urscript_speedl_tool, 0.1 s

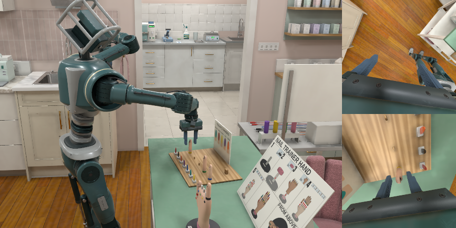R 110 728 1618, 0 100 1, -96 1 -27, 41. L -398 425 2098, 0 100 0, 49 0 -87, 110. Base. Camera 801, 0 33 94, 100 -1 0

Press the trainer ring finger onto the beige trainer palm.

speedl(in_tool([0.000, 0.006, 0.012, 0.00, 0.00, 0.00]), a=5) # right
rq_move(161) # right
speedl(in_tool([0.000, 0.000, 0.000, 0.00, 0.00, 0.00]), a=5) # left
rq_move(0) # left
set_base([0.000, 0.000, 0.00])
